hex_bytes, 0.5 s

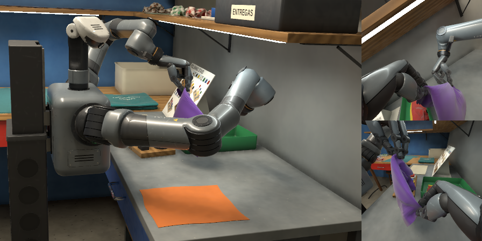R 124 398 1530, -59 80 -8, -17 -2 99, 0, tips 17 36 124, 24 50 125, 6 48 125, -14 43 56. L 30 275 1579, 36 93 -3, -90 35 -25, 0, tips 17 -36 124, 24 -50 125, 6 -46 124, -14 -43 56. Base. Camera 549, 1 24 97, 100 -5 0

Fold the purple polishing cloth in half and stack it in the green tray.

72C8D36BA6EA5F17F9FFF80080080080080080080080080080080080076380E88483D765584FE6800800800800800800800800800800800800800800800
